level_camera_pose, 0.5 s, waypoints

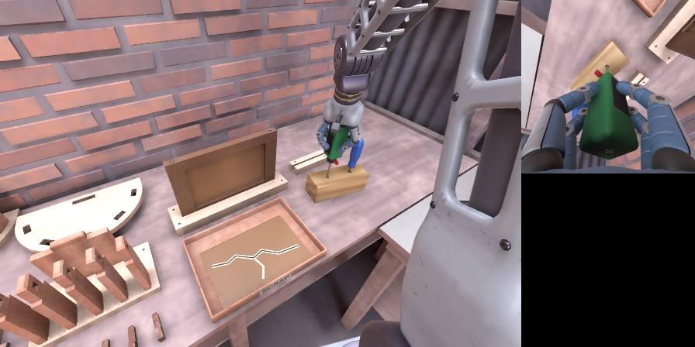R 213 377 562, 8 98 20, -91 -1 42, 22, tips 19 -19 146, 18 19 146, -18 17 146, -18 -18 146. Base. Head -12 41. Camera 581, 0 66 75, 100 0 0
R553594390508598520409499542022t500500500i500500500m500500500r500500500 B500500500 E500500

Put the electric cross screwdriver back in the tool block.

R553597390508598520409499542008t500527487i502460474m502464480r502534483 E501500
